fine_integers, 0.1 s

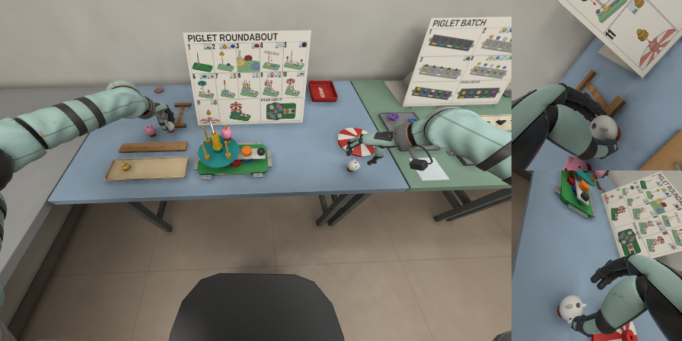R 512 -309 74, 3 -2 -100, 61 79 1, 50, tips 12 8 104, 20 70 105, 6 71 105. L 669 330 46, 0 0 -100, -100 0 0, 28, tips 12 -16 104, 20 -57 105, 6 -57 105. Base. Head 1 46. Camera 170 1 518, 54 1 -84, 2 -100 0
51192,-30947,7376,10093,29349,-85,4989,1249,808,10440,2038,7036,10506,566,7077,10524,66946,32965,4642,22168,-22176,-5,2786,1246,-1646,10440,2033,-5695,10492,551,-5688,10537,0,0,0,166,8032

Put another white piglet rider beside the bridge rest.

51200,-30933,7369,10094,29349,-88,5027,1262,857,10439,2035,7058,10507,562,7146,10497,66909,32950,3516,22288,-22092,-74,1335,1272,-2528,10355,1984,-5330,10453,535,-5221,10377,-7,6,4,169,8026
